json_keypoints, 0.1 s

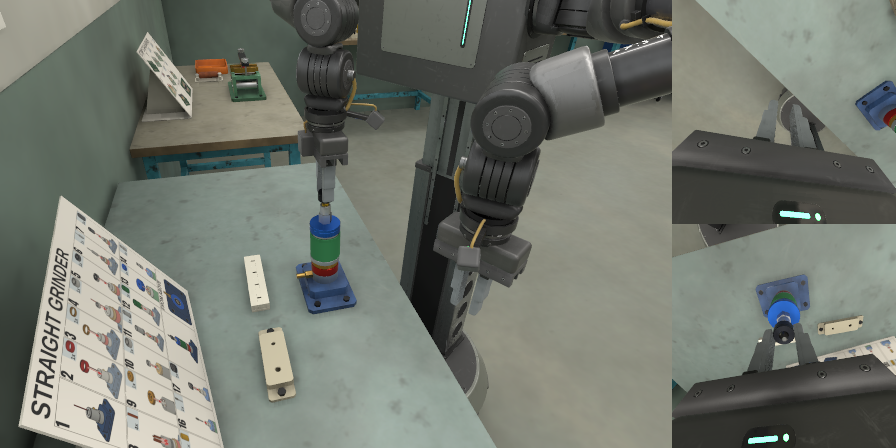R 400 -6 234, 0 0 -100, 50 87 0, 28. L 419 302 180, 0 0 -100, 0 -100 0, 19. Base. Camera 879 464 607, -61 -56 -55, -69 73 2
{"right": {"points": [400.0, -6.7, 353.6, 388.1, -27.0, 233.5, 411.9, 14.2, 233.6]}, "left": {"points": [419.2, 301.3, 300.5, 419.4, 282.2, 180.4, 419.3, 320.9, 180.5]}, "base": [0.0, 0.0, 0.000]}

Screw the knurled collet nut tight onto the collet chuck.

{"right": {"points": [400.2, -6.6, 348.0, 390.8, -22.5, 227.9, 409.6, 10.1, 228.1]}}
